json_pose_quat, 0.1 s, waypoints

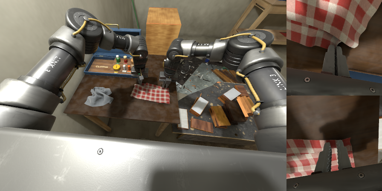R 560 -117 27, 0 0 -100, -1 -100 0, 13. L 585 68 27, 0 0 -100, 1 100 0, 2. Head 5 58. Camera 119 6 585, 53 5 -85, 9 -100 0
{"right": {"position": [0.560, -0.117, 0.027], "rotation": [0.000, -1.000, 0.004, -0.002], "gripper": 0.013}, "left": {"position": [0.585, 0.068, 0.027], "rotation": [0.001, 0.004, 1.000, 0.000], "gripper": 0.002}, "head": [0.086, 1.014]}

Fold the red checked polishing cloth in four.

{"right": {"position": [0.559, -0.121, 0.024], "rotation": [0.001, -1.000, -0.001, -0.001], "gripper": 0.046}, "left": {"rotation": [-0.002, 0.004, 1.000, -0.002], "gripper": 0.001}, "head": [0.096, 1.013]}
